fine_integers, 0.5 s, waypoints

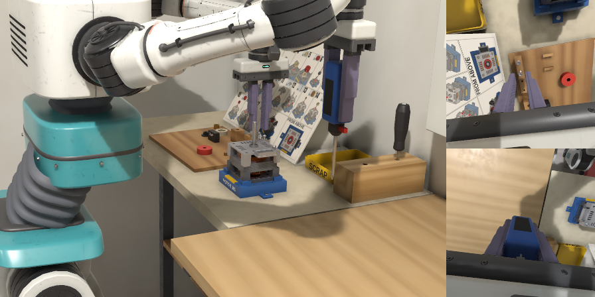R 438 -273 244, 0 0 -100, 1 100 0, 42. L 525 188 81, 0 0 -100, -100 0 0, 21. Base. Camera -267 -1302 575, 40 86 -31, 91 -42 2
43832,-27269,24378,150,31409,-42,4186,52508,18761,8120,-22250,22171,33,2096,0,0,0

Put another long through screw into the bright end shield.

43788,-27247,24503,150,31406,-44,2779,52427,18798,7156,-22269,22154,12,0,-6,1,2
